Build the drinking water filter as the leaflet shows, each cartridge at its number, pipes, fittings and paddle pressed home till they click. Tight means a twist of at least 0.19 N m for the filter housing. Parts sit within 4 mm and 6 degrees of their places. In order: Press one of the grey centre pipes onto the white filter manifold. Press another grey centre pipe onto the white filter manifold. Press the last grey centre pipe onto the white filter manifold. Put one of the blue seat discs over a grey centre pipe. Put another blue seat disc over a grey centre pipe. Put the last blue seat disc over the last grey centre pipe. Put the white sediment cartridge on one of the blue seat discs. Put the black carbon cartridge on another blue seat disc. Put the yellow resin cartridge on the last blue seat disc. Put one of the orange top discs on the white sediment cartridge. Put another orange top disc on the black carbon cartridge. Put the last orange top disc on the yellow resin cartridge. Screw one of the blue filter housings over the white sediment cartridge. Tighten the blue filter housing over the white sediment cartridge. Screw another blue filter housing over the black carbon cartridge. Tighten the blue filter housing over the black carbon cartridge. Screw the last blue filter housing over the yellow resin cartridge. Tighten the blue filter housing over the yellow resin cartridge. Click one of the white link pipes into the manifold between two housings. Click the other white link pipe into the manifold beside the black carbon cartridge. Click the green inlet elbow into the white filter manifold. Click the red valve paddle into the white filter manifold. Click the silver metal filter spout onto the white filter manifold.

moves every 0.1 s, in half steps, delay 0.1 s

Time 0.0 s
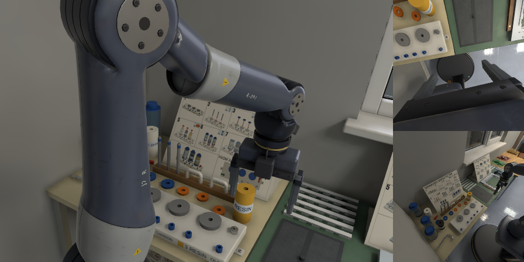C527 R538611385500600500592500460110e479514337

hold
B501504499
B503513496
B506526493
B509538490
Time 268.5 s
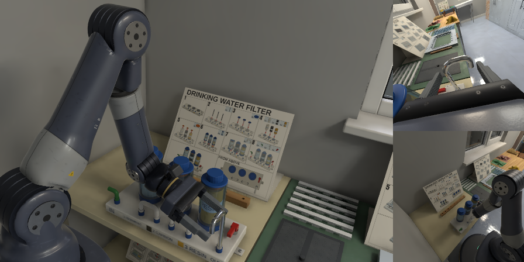C527 R518639395580538454451500413086e462533412

R501484498
R500462500
R498430499
R498404499500500503500
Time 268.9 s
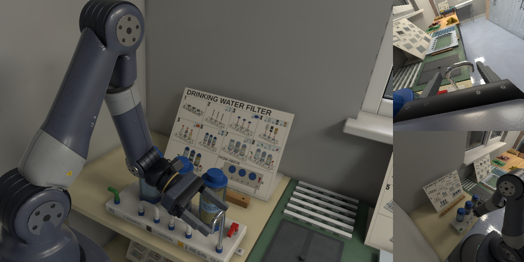C527 R519633395580538454451500413086e459530409

R495396496507500513500
R495398496515502527500
R492424497524502544500
R490446500533502559500
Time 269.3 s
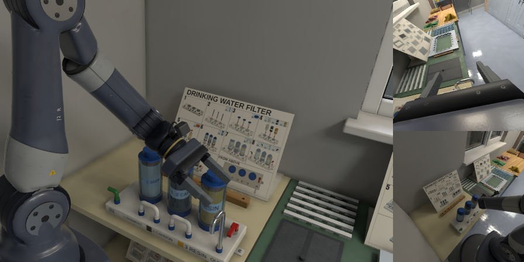C527 R517610395570558459450499413086e434515378

R486470505537500567500
R482494506540498569500
R481506508540498569500
R481508511540498569500
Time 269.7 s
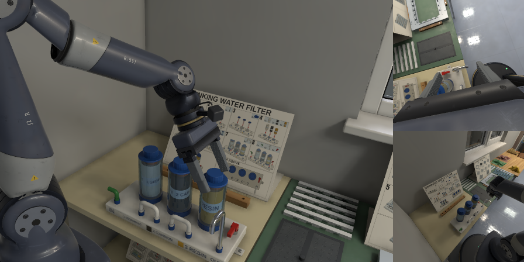C527 R514606396532593481450500413086e428514371

R484506510534498557500
R489502507525500540500
R492500504513500523500
R496500502504500511500
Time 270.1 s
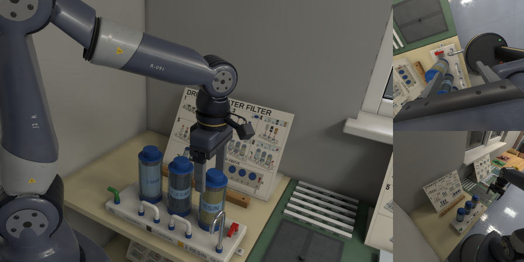C527 R512607397501600500451501413086e437515373

hold
R498502499500500500500
hold
hold
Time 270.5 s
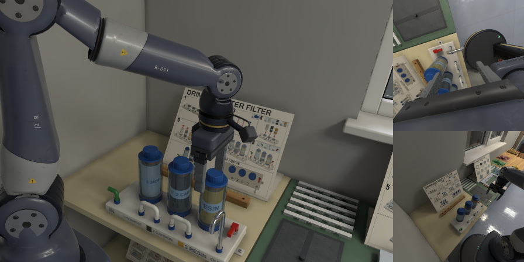C527 R512607397500600500451500413086e437515373

hold
hold
hold
hold
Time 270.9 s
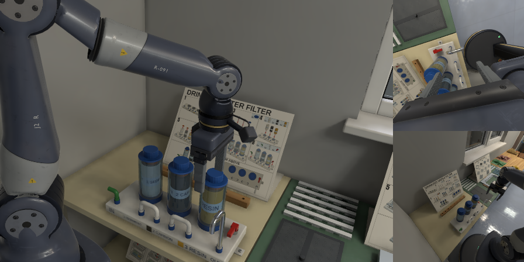C527 R512607397500600500451500413086e437515373

hold
hold
hold
hold
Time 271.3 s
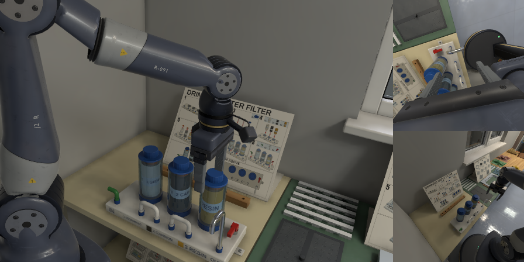C527 R512607397500600500451500413086e437515373

done
